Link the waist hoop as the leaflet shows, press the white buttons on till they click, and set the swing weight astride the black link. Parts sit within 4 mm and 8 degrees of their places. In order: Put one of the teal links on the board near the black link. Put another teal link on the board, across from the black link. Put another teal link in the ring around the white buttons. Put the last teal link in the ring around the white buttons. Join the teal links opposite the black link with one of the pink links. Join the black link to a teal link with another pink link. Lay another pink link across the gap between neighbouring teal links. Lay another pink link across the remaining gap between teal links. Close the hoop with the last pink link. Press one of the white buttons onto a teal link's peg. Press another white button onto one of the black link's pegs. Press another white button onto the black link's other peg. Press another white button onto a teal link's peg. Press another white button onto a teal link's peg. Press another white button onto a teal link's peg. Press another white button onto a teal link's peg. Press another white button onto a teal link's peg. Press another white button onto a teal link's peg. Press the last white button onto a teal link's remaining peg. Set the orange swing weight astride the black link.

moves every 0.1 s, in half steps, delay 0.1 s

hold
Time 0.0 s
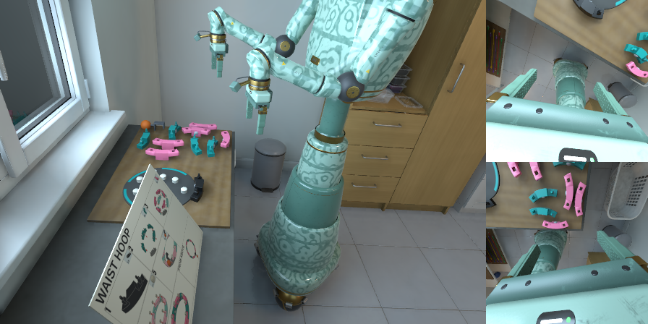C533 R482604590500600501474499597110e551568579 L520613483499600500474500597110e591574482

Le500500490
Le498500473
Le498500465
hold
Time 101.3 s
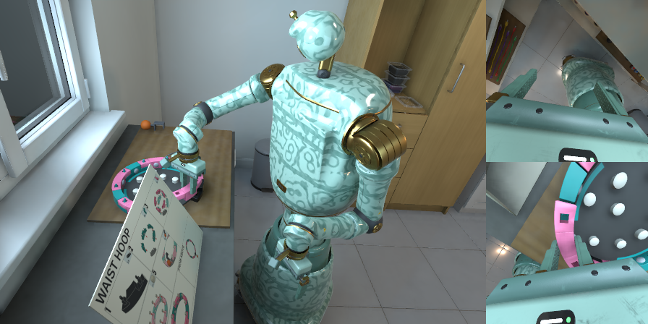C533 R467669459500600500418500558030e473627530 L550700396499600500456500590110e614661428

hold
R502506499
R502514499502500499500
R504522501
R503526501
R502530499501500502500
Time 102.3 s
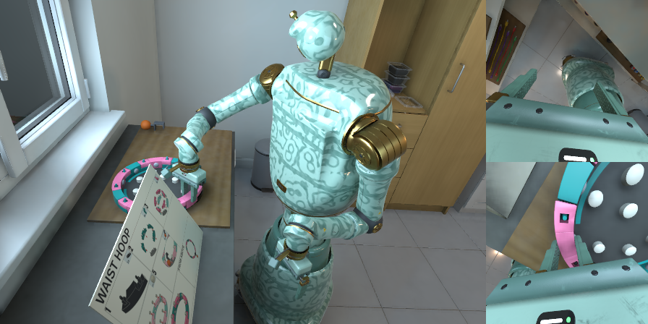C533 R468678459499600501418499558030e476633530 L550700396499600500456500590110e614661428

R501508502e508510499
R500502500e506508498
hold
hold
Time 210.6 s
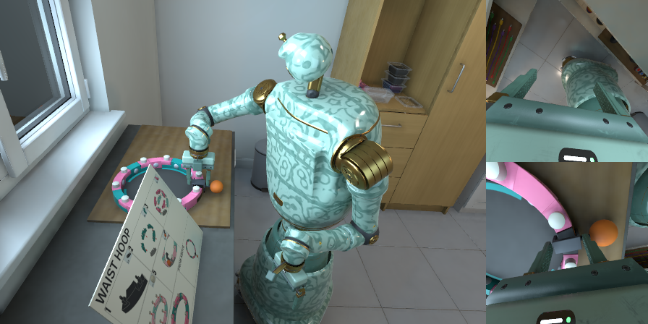C533 R474678482500600501600500499058e474641551 L551714396500600500456500590110e614674427

R503470501
R501448502
R499430509500500500519
R490424535
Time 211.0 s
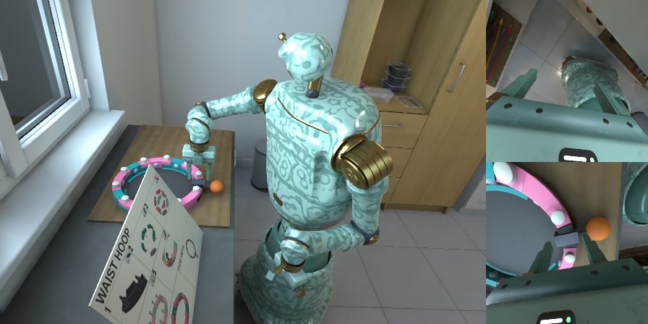C533 R474669482500600501600500499058e471636551 L550714396500600500456500590110e614674427

R483428563e505440559
R476446588e532452584
R473466604e554458600
R471474611
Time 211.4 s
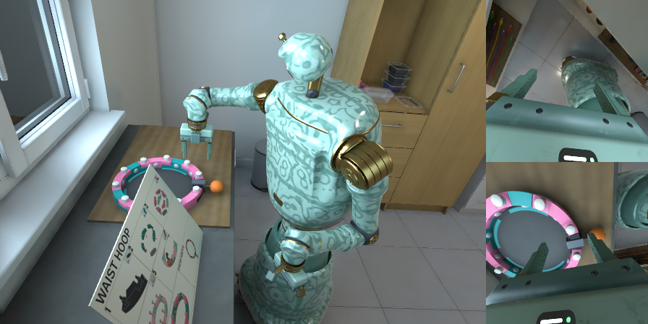C533 R470656497500600500600500499077e472623562 L550713396500600500456500590110e614674427

R472476612
R472478612502500499500
R472478606
R481482576
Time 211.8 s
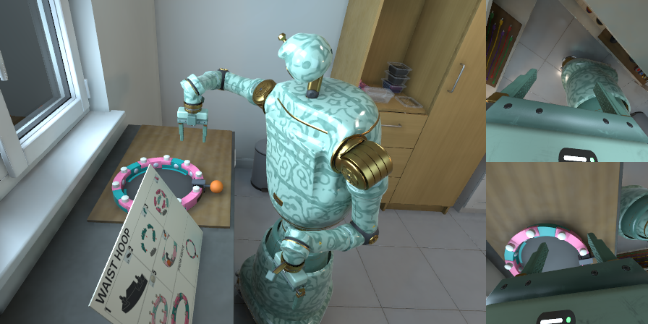C533 R464651521500600501600500499077e489609584 L550713396500600500456500590110e614674427

R488488542
R492492528e522474510
R492494526e518494509
R494494527e518508511
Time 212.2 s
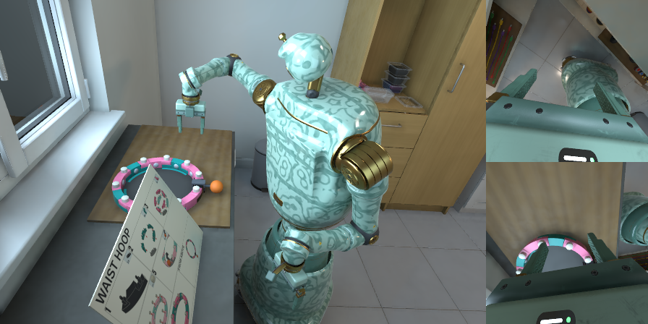C533 R461649530500600501600500499077e499594590 L550713396500600500456500590110e614674427

R494494527e513520508
R494492525503500501500e511524509
R494492525e509526508
R493492530e511530507 Le499500503
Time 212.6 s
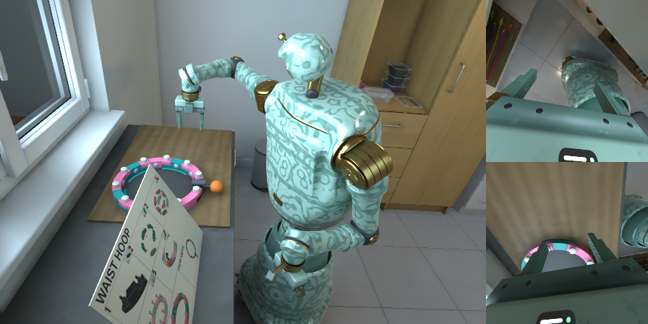C533 R460647536500600501600500499077e503597592 L551714396500600500456500590110e614674427

R490490533e512532504 Le503498501
R491490530e511526507
R494494525e509520503 Le501500497
R496496518e506514500
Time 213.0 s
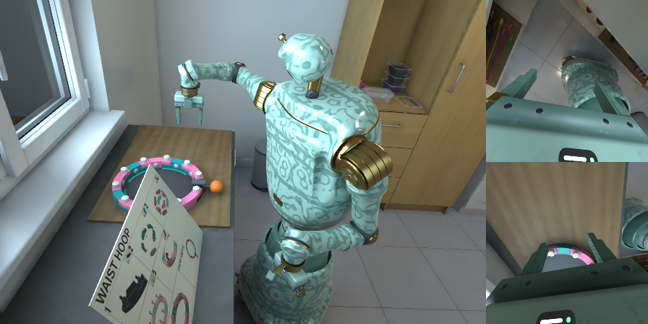C533 R458646543500600501600500499077e506604594 L551714396500600500456500590110e614674427

Re502506499
hold
hold
hold
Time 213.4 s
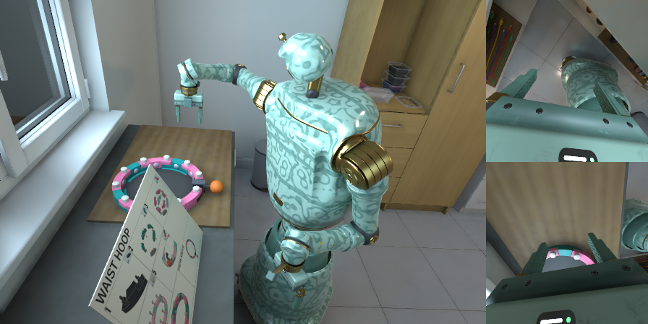C533 R458646544500600501600500499077e507606594 L550714396500600500456500590110e614674427

R500498500
hold
hold
hold
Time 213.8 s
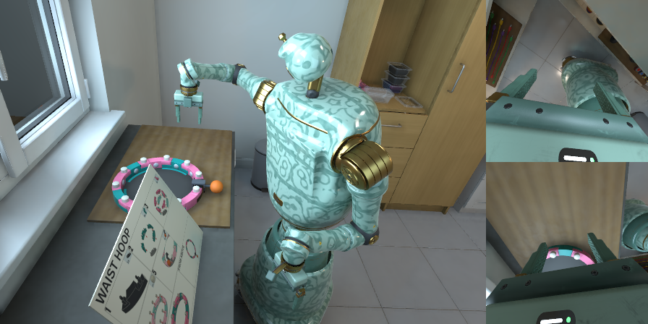C533 R458646544500600501600500499077e507606594 L551713396500600500456500590110e614674427

hold
hold
hold
hold
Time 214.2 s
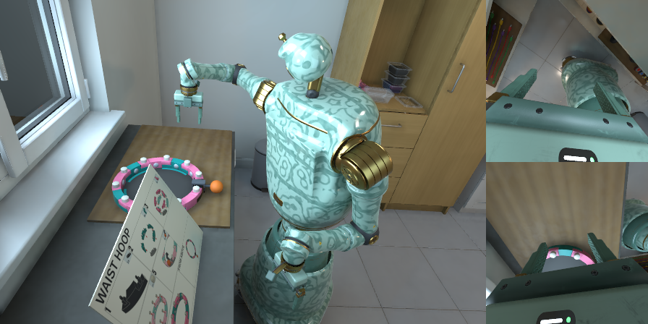C533 R458646544500600501600500499077e507605594 L551713396500600500456500590110e614674427

done
